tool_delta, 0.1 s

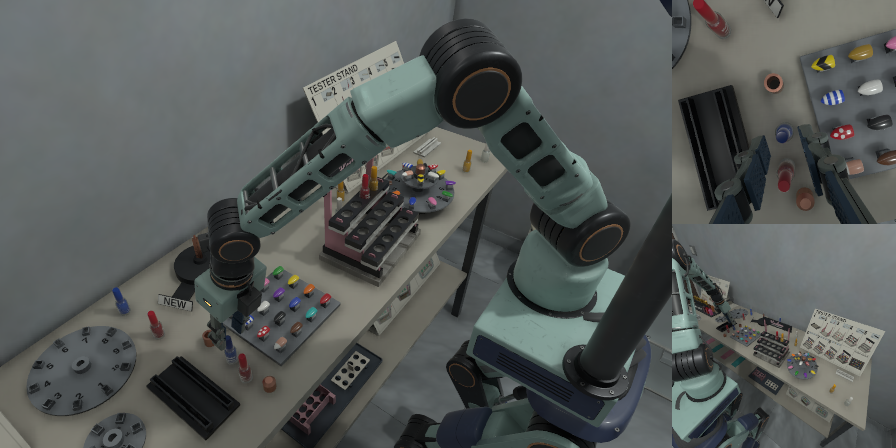R -191 701 528, -19 97 15, 61 0 79, 33. Base. Camera 796, 0 65 76, 100 0 0

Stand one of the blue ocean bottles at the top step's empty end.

R501499518500500500500 B500500500
